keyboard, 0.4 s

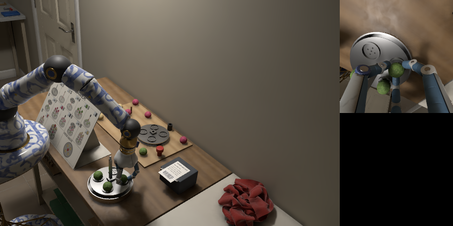R -103 938 968, -9 100 3, 64 8 -76, 31, tips 0 -23 146, 21 11 147, -21 11 146. Base. Camera 1861, 5 53 84, 100 -9 0

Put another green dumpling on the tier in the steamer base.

> r1 thumb 0 -5 2 index 6 4 2 middle -6 3 2
